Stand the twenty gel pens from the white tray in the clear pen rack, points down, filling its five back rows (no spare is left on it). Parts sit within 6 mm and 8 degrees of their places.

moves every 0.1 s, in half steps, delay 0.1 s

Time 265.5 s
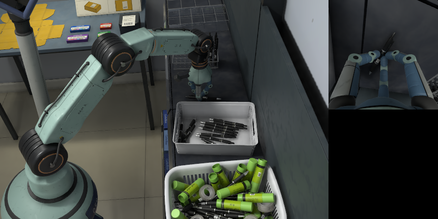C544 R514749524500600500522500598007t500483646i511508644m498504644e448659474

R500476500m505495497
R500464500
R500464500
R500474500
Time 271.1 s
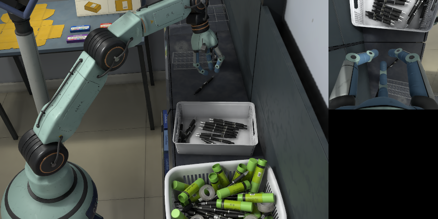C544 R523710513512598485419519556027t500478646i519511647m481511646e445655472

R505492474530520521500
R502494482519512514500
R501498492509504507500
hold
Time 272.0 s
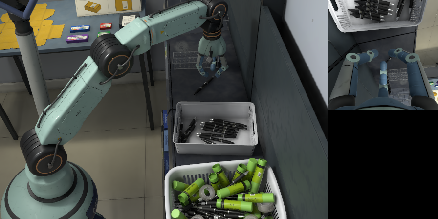C544 R524708510500600500424500565027t500478646i519511647m481511646e449655467

B501519500
B501525500
B501530500
B500532500
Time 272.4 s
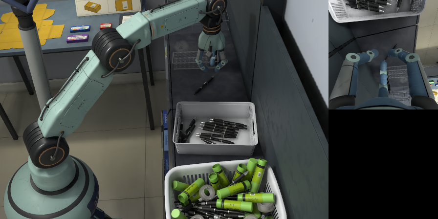C544 R524708520500600500424500565027t500478646i519511647m481511646e449655477

B501534500
B501534500
B501534500
B501531500
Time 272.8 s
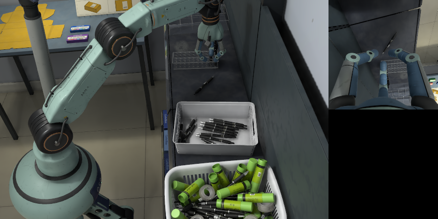C544 R525708535500600500424500565027t500478646i519511647m481511646e449655492

B501528500
B500523499
B500517499
B500510500
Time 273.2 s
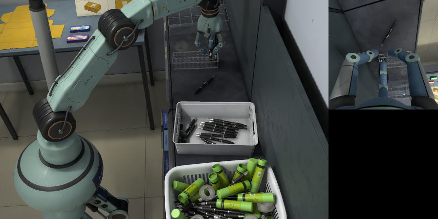C544 R525708546500600500424500565027t500478646i519511647m481511646e450655502

hold
hold
hold
hold
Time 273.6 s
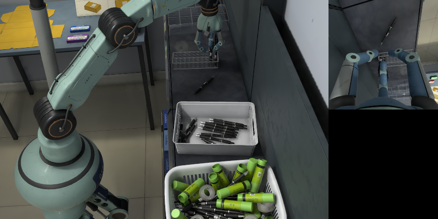C544 R525708546500600500424500565027t500478646i519511647m481511646e450655503

hold
hold
hold
R496512498
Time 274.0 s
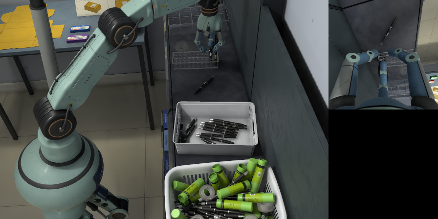C544 R525708546500600500424500565027t500478646i519511647m481511646e450655503

R492530497500498502500t500504499i495497498m504498499
R487552492t500502500i498499500m502499500
R483572490498496502500t500503499i496498499m503498499
R477584487498496500500t500499501i501501501m499500501
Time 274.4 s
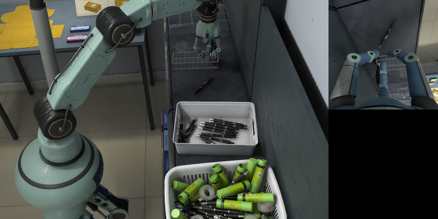C544 R522719545499600499423500564022t500481646i516509646m484510646e448653502

R475590487500496500500t500503499i497498499m503498499
R475588485502496500500t500499500i501500500m499500500
R479582488500496498500t500500501i501500500m500500501
R487570491500498498500t500499501m499501501
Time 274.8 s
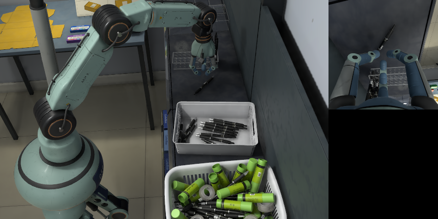C544 R517738542499600500421500561021t500481646i516509646m484509646e446650500

R492558495i501501501
R496542498
R498528500
R500516500
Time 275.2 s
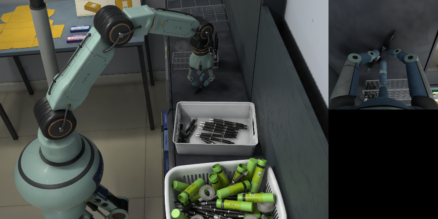C544 R516748541500600500421500561023t500481647i517510647m483510647e447652501

R500508500
R500504500
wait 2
R500504500500498500500t500505500i496497500m504498500
hold
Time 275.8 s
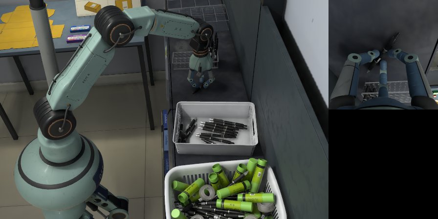C544 R516749541500600500421500561022t500481647i517510647m483510647e448652501

Rt500506500i496497500m504498500
Rt500500499i495497500m504497500
Ri495497500m504497500
Ri495497500m505497500
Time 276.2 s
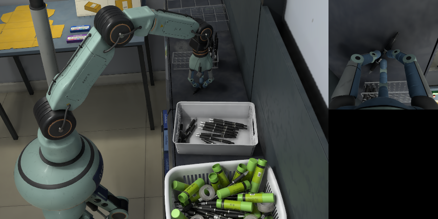C544 R516748541500600500420500561015t500484647i514508647m488508647e448652501

Ri495497500m505497500
Ri495497499m505497499
Rt500501500i494497499m505496499
Ri494497499m505496499
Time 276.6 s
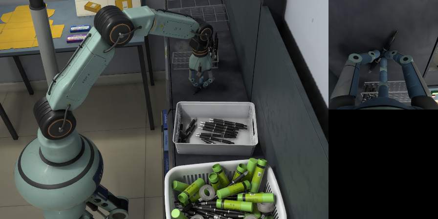C544 R516748541500600500420500561009t500482647i509506647m492505647e448652501

Rt500501500i497498500m503498500
Rt500505498i496497497m504497497
Rt500508496i492495494m508495494
R502506498t500509496i491494493m510494493
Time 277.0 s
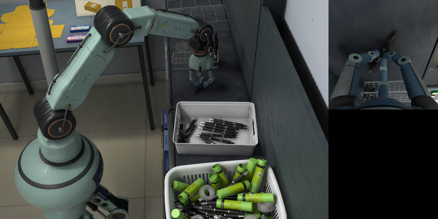C544 R516748541500600500420500561006t500482647i507504647m493504647e448652501

Rt500509496i491494494
hold
hold
R500498500
R502486500
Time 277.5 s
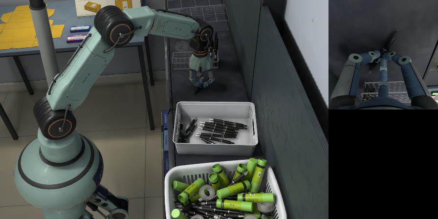C544 R516749541500600500420500561005t500483646i506504646m494504646e447652501

R502462500
R500438500
R500416500
R502402500
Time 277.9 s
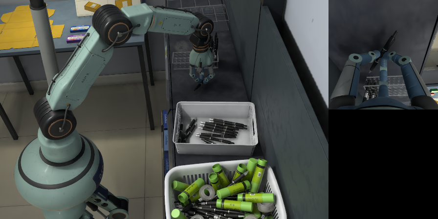C544 R516739541500600500420500561005t500483646i506504646m494504646e445649499

R500400500
R500410500
R500432500
R500456500
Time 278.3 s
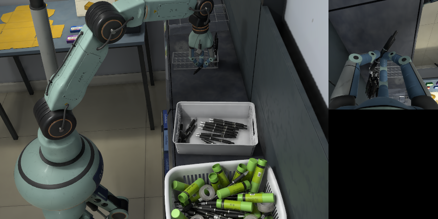C544 R516718541500600500420500560005t500483646i506504646m494504646e442646498

R500480500
R500494502500502500500
hold
hold
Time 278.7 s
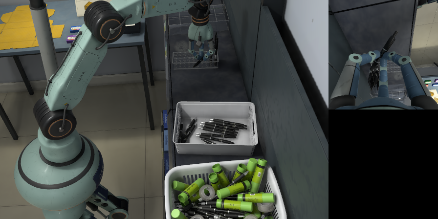C544 R516714541500600500421500561005t500483646i506504646m494504646e441646498

hold
B500496500
B500490500
R500500496 B500484500
B501478499
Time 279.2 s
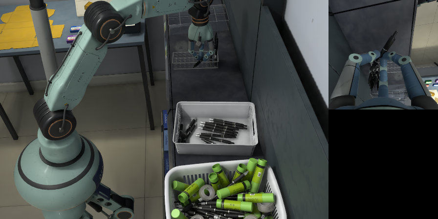C544 R516715539500600500421500561005t500483646i506504646m494504646e441646494

B501472499
B501469499
B501467500
B501465500
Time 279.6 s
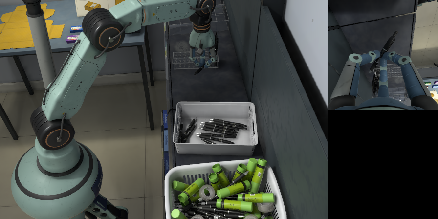C544 R517714526500600500421500561005t500483646i506504646m494504646e442646481

B501466499
B501468499
B501472499
B500476500
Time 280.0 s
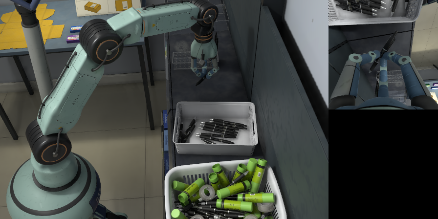C544 R517714511500600500421500561005t500483646i506504646m494504646e442646467

B500481500
B500488500
B500495500
hold
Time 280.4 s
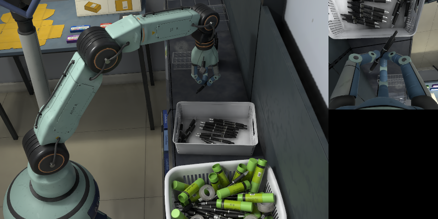C544 R517714504500600500421500561005t500483646i506504646m494504646e442646461

hold
hold
hold
hold
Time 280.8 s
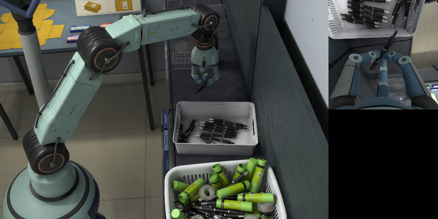C544 R517714504500600500421500561005t500483646i506504646m494504646e442646461

hold
R499502506494494495500
R499502514487488491500
R497504526476478483500
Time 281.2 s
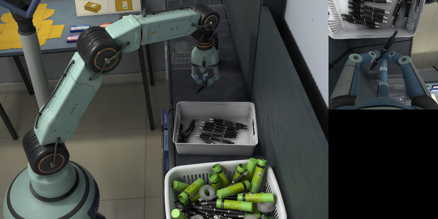C544 R517715505502600497419503559005t500483646i506504646m494504646e442646463

R498506536465468474500
R497506546455458467500
R496504554448450462500
R498502556446448460500
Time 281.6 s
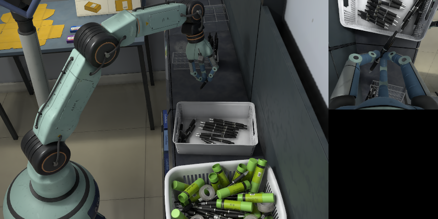C544 R517716512526593473411534531005t500483646i506504646m494504646e437647473

R498502558444446460500
R498504556446444462500
R498506554446442462500
R498504554446442462500t500502499
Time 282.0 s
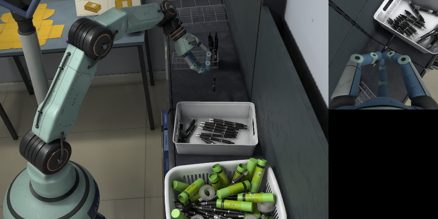C544 R518716524564565458423559476000t500489644i506501645m494501645e431649483

R498504554446442462500t500500502i497501501m502501501
R502504555445440464500
R502504557447438466500t500501502
R502504559449436466500t500503501
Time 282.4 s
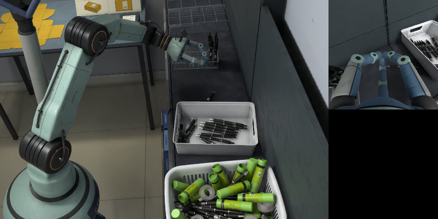C544 R520715536592528474462554425001t500488646i507502647m493502647e428651488

R502504559453436467500t500504500
R502504538470456477500t500505500
Rt500506500i497499499
R502498500t500502499i496498498
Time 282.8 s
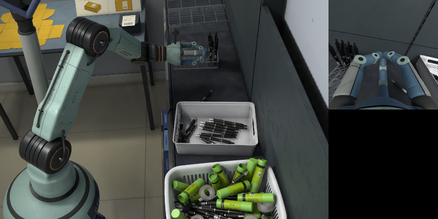C544 R520716547600507505502533406000t500491647i506503648m493503648e429652488

R500500500500500500500t500504497i492496496m508496496
Rt500499499i497498498m503498498
Rt500481506i516509505m485509505
Rt500455507i535521507m465521507
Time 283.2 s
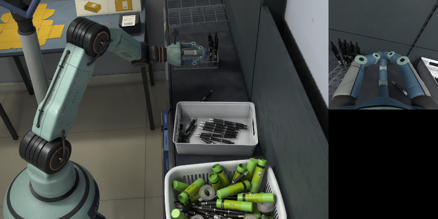C544 R520716547600507505503533406000t500490647i506503648m493503648e429652488

Rt500436501i557533501m442534501
Rt500447495i548528497
Rt500471495i532518494m469518494
Rt500487495i518510493m483510493
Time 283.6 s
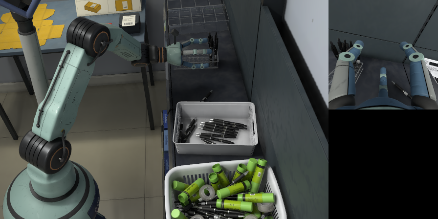C544 R520716547600507505502533406123t500427650i559534652m441534652e429652488

Rt500493497i509505496m491505496
Rt500496498i504503497m495503497
R500500500502502500500t500513500i492495499m508495499
R500498498506506503500t500515500
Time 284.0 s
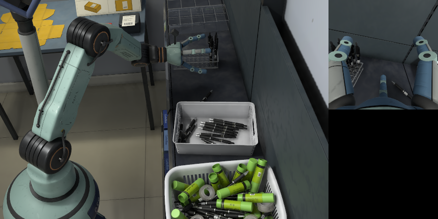C544 R520716547600507505502534406142t500418647i570540647m430540647e429652488

R501496494510512505500i490494500m509495500
R501494492515520506500t500506499i491495499m509495499
R501494490523526509500t500504500i490495500m509495500
R499492488527530511500t500504500i490495500m510495500
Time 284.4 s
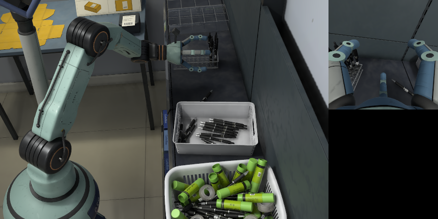C544 R520715545599510494490543410115t500434647i557532647m443533647e429653489

R499492486529532511500t500505500i489494500m510494500
R499494486531534513500t500507500i490494500m510494500
R499494486531532513500t500508500i490494500m510494500
R499492488531532513500t500508500i490494497m510494498
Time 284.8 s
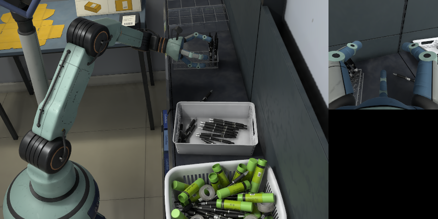C544 R520714542594523475466559427092t500441647i545526647m455526647e428654491

R501492486531532513500t500508500i490494493m510494494
R501492486531530515500t500508499i490494489m510494490
R501492486531530515500t500508500i489494489m511494488
R501492486531530515500t500512494i490494492m510494491
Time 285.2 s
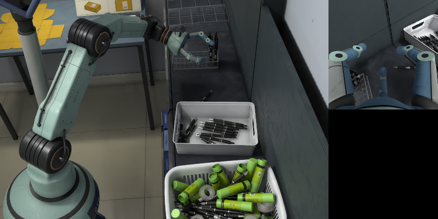C544 R519713538583540461445569453066t500451646i532518638m468519640e430655492

R501494486531530515500t500512491i490494496m510494495
R501494486530528517500t500511488i492495498m509495498
R502494484530528517500t500512491m505497500
R502492484530528517500t500509495m503498500
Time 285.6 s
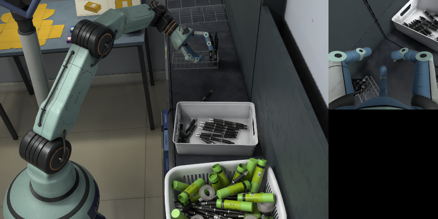C544 R519712535568559456429569483039t500465636i521512632m479512633e432656490

R502492484530526517500t500508498
R502492484530526519500t500505499
R502494484530524519500t500505500
R504494484530524521500t500499499i498499499m503499499
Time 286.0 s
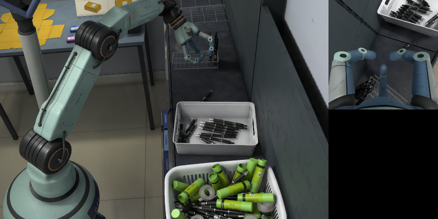C544 R519711532550577460420559513030t500475633i519511632m481511633e436656487

R502494482530524521500t500502500i500500501m501500500
R502494482528524521500
R502494482528524523500
R502496482528522523500m499500500
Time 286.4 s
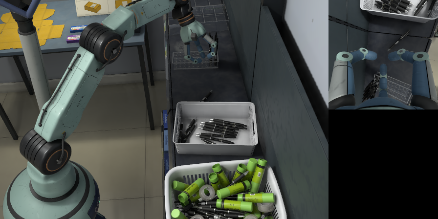C544 R518710529531591472417540539028t500477633i519511633m482511633e441656483

R502496482528522523500
R502494482528522523500
R502494484526518523500
R501494486522516520500
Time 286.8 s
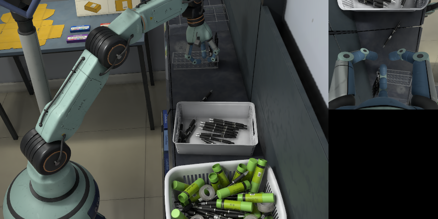C544 R518709526511599488420516558028t500478633i519511633m481511633e446656477

R501496488516512516500
R501498492511508511500
R500498496507504507500
hold
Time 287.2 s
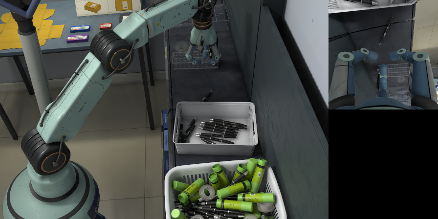C544 R518708524500600499424501565028t500478633i519511633m481511633e448657474

hold
R500504500t500501500i498499500m501500500
R498516498t500502499i497499499m502499499
R499530494498498500500t500504498i494497497m505497498
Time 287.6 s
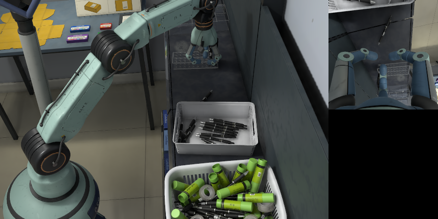C544 R518709524500600500424500565027t500478633i518510633m481511632e448657473

R495554489498494500500t500501499i498499499m502499499
R491578487500492502500t500503499i496497498m504498498
R488594483500492502500t500500501i500499500m501500500
R488598483500494500500t500503499i496498498m504498498
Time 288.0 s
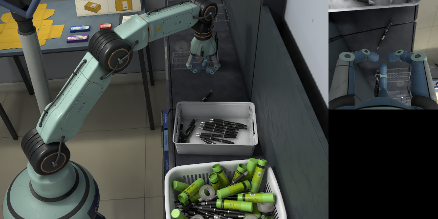C544 R516723522499600499422500562019t500481631i514508631m485509631e447654471

R490594483500494498500t500500501i503502502m498501502
R490590485500492498500
R491580489
R495566493502498500500
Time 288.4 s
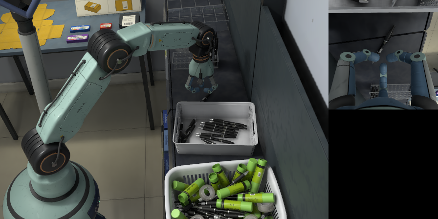C544 R514743518500600499418500558020t500482632i516509632m484509632e448654471

R498546496
R498532498
R500518500
R500510500
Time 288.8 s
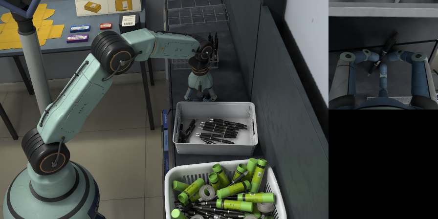C544 R514752517499600500418500558022t500481632i517510633m484510632e449656471

Rt500499500
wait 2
Rt500504501i496498501m504498501
hold
Rt500504500
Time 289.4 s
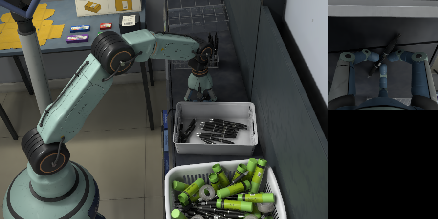C544 R514753517500600500418500558019t500483632i515509632m485509632e449656471

Rt500499500i496497500m504497500
Ri496497500m504497500
Ri496497500m504497500
Ri496497500m504497500
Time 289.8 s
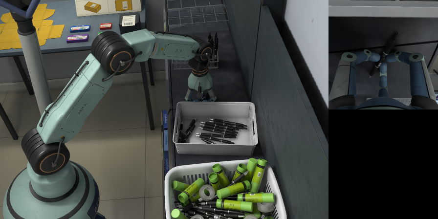C544 R514752518500600500418500558013t500482632i511507632m489507632e449656471

Ri496497500m504497500
Ri501500500m504497500
Rm504497500
Rm504497500
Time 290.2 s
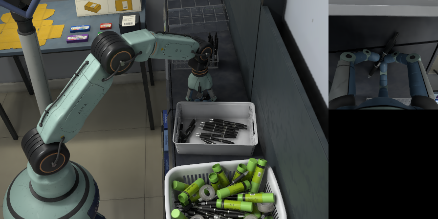C544 R514752518500600500418500558009t500482632i509506632m493505633e449656471

Rm504497500
Rt500503499i497498498m502498498
Rt500506497i493496496m505496495
Rt500508496i491494494m507494493
R500504500
